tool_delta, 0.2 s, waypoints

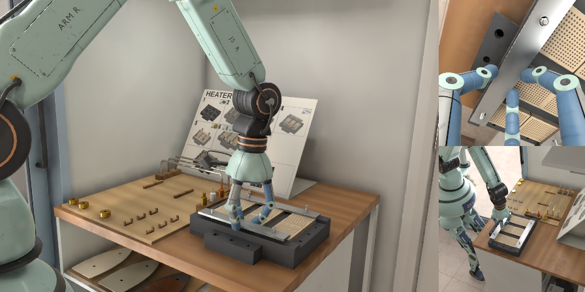R 57 346 780, -7 100 -3, 59 7 81, 29, tips 0 -28 147, 17 11 145, -17 11 144. Base. Camera 405, 0 24 97, 100 -2 0

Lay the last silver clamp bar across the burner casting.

R499500501497500500486t500502500i500499500m499499500 B500500500
